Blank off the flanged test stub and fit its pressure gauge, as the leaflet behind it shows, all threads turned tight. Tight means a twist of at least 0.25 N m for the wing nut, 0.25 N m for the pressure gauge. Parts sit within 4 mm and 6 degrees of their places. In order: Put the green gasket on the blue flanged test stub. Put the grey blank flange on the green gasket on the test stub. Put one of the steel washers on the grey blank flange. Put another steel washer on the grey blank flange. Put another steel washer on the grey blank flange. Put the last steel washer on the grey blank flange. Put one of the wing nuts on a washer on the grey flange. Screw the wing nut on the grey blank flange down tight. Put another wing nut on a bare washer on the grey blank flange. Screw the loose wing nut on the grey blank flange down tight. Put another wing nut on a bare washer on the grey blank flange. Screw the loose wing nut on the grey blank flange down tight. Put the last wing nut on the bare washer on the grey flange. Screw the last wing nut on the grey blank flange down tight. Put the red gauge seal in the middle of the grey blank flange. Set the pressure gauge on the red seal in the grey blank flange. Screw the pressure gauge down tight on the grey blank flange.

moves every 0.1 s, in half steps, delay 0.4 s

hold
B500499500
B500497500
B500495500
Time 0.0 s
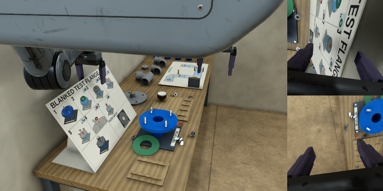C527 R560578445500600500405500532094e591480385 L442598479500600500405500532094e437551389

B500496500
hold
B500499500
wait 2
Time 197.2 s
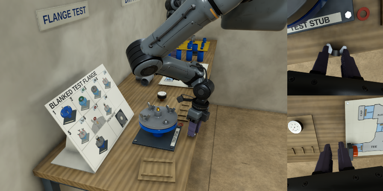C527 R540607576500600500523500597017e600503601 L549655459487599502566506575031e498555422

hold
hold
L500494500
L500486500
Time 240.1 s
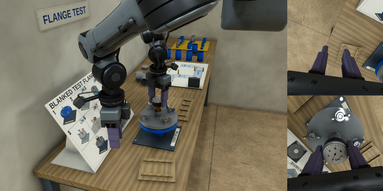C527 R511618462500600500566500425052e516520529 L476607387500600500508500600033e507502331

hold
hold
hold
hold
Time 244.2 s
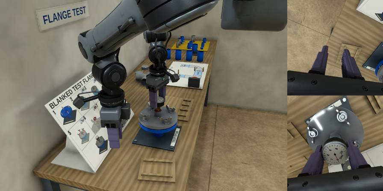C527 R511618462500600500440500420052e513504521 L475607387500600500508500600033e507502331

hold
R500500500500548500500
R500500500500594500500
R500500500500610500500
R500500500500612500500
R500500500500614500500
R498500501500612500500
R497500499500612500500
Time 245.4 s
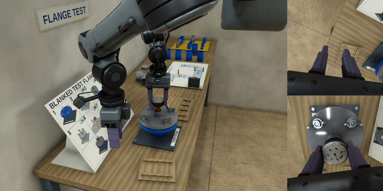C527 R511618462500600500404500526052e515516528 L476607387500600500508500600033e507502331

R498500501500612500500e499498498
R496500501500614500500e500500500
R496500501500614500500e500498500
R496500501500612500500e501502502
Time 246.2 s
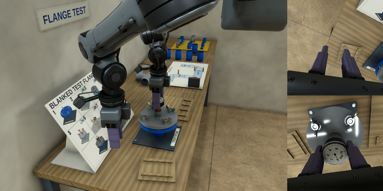C527 R511618462500600500539500592052e516520529 L476607387500600500508500600033e507502331

R499500503500612500500e499494503
R499500503500612500500e501502502
R499500503500612500500e501502502
R499500503499614498500e499494503
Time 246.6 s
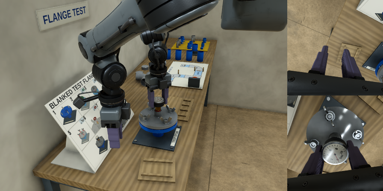C527 R511618462500600500595500532052e516520529 L476607387500600500508500600033e507502331

R499500503499612498500e499494503
R499500503499612498500
R501500502499606498510
R501500502500566500508
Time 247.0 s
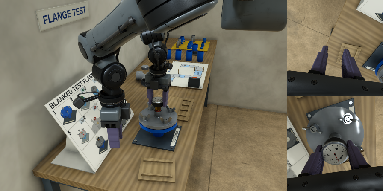C527 R511619462500600500587500450052e516521529 L475607387500600500508500600033e507502331

hold
hold
hold
hold
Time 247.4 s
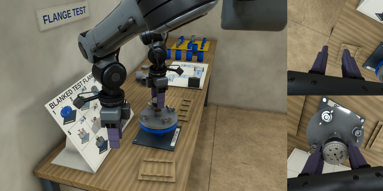C527 R511619462500600500521500402052e517523530 L475607387500600500508500600033e507502331

hold
hold
R500500500500454500500e494482494
R500500500500406500500
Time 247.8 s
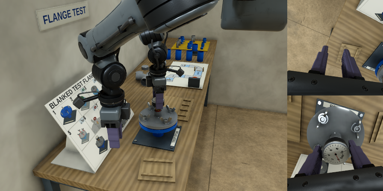C527 R511619462500600500512500401060e518524530 L475607387500600500508500600033e507502331

R497498499500388500500e488462489
R500500500500386500500
R500500500500386500500e490464484
R502500499500388500500
R500500500500388500500e491458480
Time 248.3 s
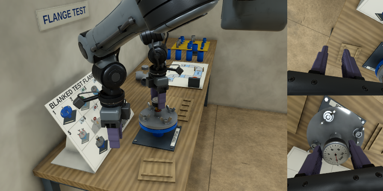C527 R511619462500600500545500411060e517521529 L475607387500600500508500600033e507502331

R500500500500386500500
R500498500500386500500e497480491
R500498500500388500500e499494498
R500500500500388500500e500498500
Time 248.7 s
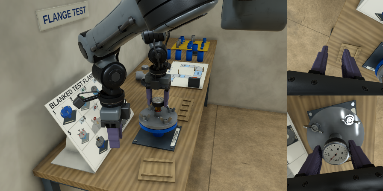C527 R511619462500600500597500475060e515513526 L475607387500600500508500600033e507502331

R500500500500386500500e501504502
R499500498500386500500e500500500
R500502500500388500500e500500500
R500500500500388500500e500498500
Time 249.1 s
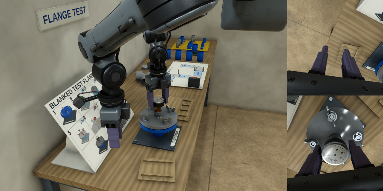C527 R511618462500600500582500557060e513508523 L475607387500600500508500600033e507502331

R500500500500386500500e499496498
R500500500500386500500e501504502
R500500500500388500500e500500500
R500500500498388501500e499496498
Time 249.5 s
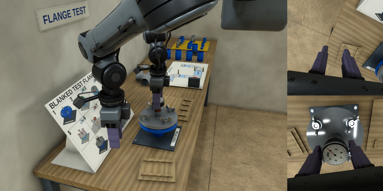C527 R511619462500600500521500598060e513508523 L475607387500600500508500600033e507502331

R500500500498386501500e501504502
R500500500500386500500e500500500
R500500500500388500500e500500500
R500500500500388500500e501506502
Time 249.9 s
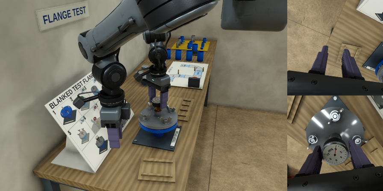C527 R511619462500600500432500573060e513508523 L475607387500600500508500600033e507502331

R500500500500386500500e500498500
R500500500500386500500e500498500
R500500500500396500460
R500500500500436500460
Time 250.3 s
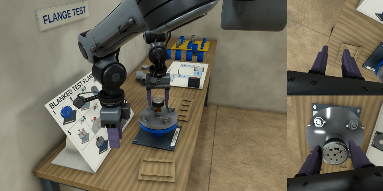C527 R511619462500600500400500496060e513508523 L475607387500600500508500600033e507502331

R498498501500476500460
hold
R500500500
R500500500500500500490
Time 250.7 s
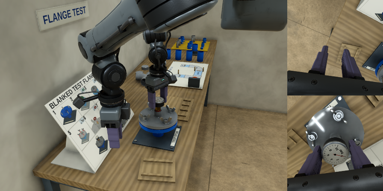C527 R511619462500600500429500430060e513507523 L475607387500600500508500600033e507502331

R500500500500500500490
R500500500500500500490
hold
hold
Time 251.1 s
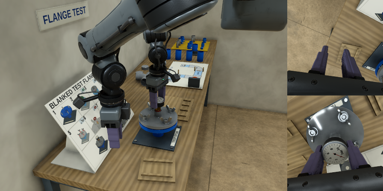C527 R510618462500600500444500417051e513505522 L475607387500600500508500600033e507502331

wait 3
R500500500500550500500
R500500500500598500500
R500500500500614500500
R499500498500616500500
R499502498500616500500
R499502498500616500500
R499502498500616500500
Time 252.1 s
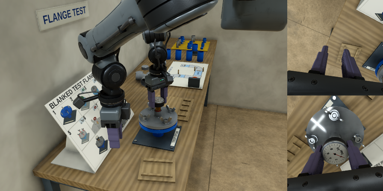C527 R511619462500600500413500451051e514509524 L475607387500600500508500600033e507502331

R497502499500616500500e504516507
R497502499500616500500e500500500
R497502499500616500500e500500500
R496500499500616500500e501502502
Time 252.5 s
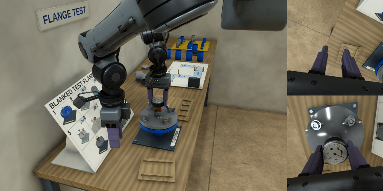C527 R511619462500600500403500525051e516518528 L476607387500600500508500600033e507502331

R496500499500616500500e501504502
R496502501500616500500e500500500
R496502501500616500500e501500502
R496502501500616500500e499498498
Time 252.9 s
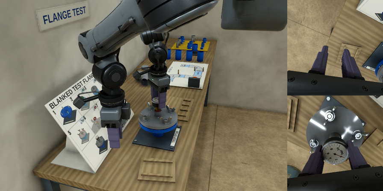C527 R511619462500600500468500595051e516520529 L476607387500600500508500600033e507502331

R496502501500616500500e500500500
R497502503500616500500e500500500
R497502503500616500500e501502504
R497502503500616500500e501500502
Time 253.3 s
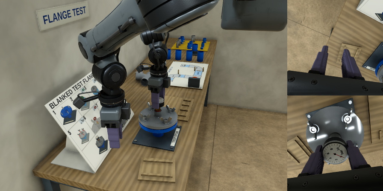C527 R511619462500600500542500591051e516521529 L476607387500600500508500600033e507502331

R497502503500616500500e499494503
R499500504500616500500e501502502
R499500504499616498500e499496504
R499502504499616498500e501504504
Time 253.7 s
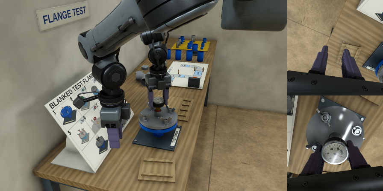C527 R511619462500600500599500515051e517521529 L475607387500600500508500600033e507502331

R501502504499616498500
R501502502499616498500
R501502502499608498510e508522506
R501500502499568498509
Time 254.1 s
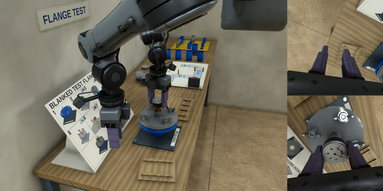C527 R510619462500600500574500433051e516520529 L475607387500600500508500600033e507502331

hold
hold
hold
hold
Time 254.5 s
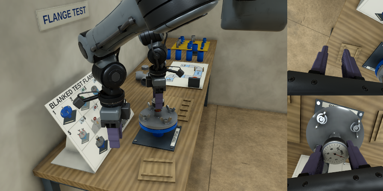C527 R510619462500600500503500400051e518526530 L475607387500600500508500600033e507502331

hold
hold
R500500500500452500500e492478496
R500500500500404500500
